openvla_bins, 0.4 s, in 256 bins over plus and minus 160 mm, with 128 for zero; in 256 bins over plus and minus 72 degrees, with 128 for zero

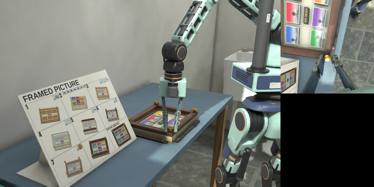R 115 122 1164, -1 96 29, 100 4 -8, 23. Base. Camera 516, 2 -96 -29

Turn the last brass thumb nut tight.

128 128 128 128 128 128 69 128 128 128
